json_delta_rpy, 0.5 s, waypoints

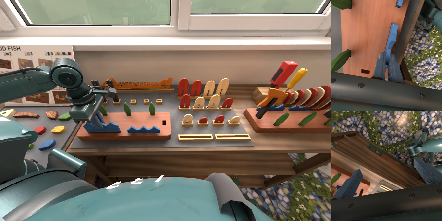R 312 -380 985, 1 0 -100, -94 35 -1, 110. L 274 368 815, 1 -1 -100, -92 -39 0, 7. Base. Head 22 45. Camera 105 31 1173, 66 27 -71, 38 -93 0

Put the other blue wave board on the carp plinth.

{"right": {"position": {"x": -0.2, "y": -0.3, "z": -0.1}}, "left": {"position": {"x": -0.8, "y": -0.2, "z": -5.8}, "grip": 0.00}, "base": {"forward": -0.2, "left": 0.0, "turn_left": 0.0}}
